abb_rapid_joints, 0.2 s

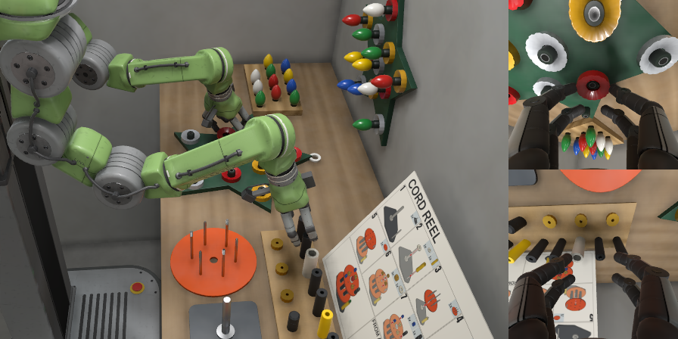R joints 11 -11 52 82 137 129 34, 541 -270 971, 34 0 -94, 0 100 0, 61, tips 18 -38 147, 18 38 147, -18 38 147, -18 -37 146. L joints -20 -33 61 80 25 -127 25, 431 156 894, 20 28 -94, -81 58 0, 44, tips 18 29 147, 18 -31 147, -18 -20 145, -18 20 145. Torso joints 757. Base. Camera 292 -1079 1879, 13 73 -67, 99 -12 6
T_ROB_R: MoveAbsJ [11.1,-11.1,51.7,82.1,137.3,129.4,34.0], vmax, fine, tool0;
T_ROB_R: g_MoveTo 60.6;
T_ROB_R: Set_thumb [18.4,-38.2,146.9];
T_ROB_R: Set_index [18.4,38.4,146.9];
T_ROB_R: Set_middle [-18.4,37.5,146.8];
T_ROB_R: Set_ring [-18.4,-37.5,146.4];
T_ROB_L: MoveAbsJ [-20.4,-33.5,61.5,79.8,25.3,-127.0,24.7], vmax, fine, tool0;
T_ROB_L: g_MoveTo 43.9;
T_ROB_L: Set_thumb [18.2,29.3,146.7];
T_ROB_L: Set_index [18.4,-30.6,146.8];
T_ROB_L: Set_middle [-18.4,-20.4,145.0];
T_ROB_L: Set_ring [-18.4,20.1,145.1];
Set_torso [757.1];
Set_base [0.0,0.0,0.0];

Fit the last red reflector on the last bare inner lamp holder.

T_ROB_R: g_MoveTo 60.7;
T_ROB_R: Set_thumb [18.3,-38.5,147.1];
T_ROB_R: Set_index [18.4,38.4,147.0];
T_ROB_R: Set_middle [-18.4,37.9,146.8];
T_ROB_R: Set_ring [-18.4,-37.8,146.4];
T_ROB_L: MoveAbsJ [-20.4,-32.8,59.5,79.3,23.7,-124.2,23.6], vmax, fine, tool0;
T_ROB_L: g_MoveTo 28.9;
T_ROB_L: Set_thumb [18.2,22.5,145.7];
T_ROB_L: Set_index [18.4,-20.5,144.7];
T_ROB_L: Set_middle [-18.4,-21.1,145.4];
T_ROB_L: Set_ring [-18.4,20.8,145.4];
Set_base [0.1,0.0,0.0];
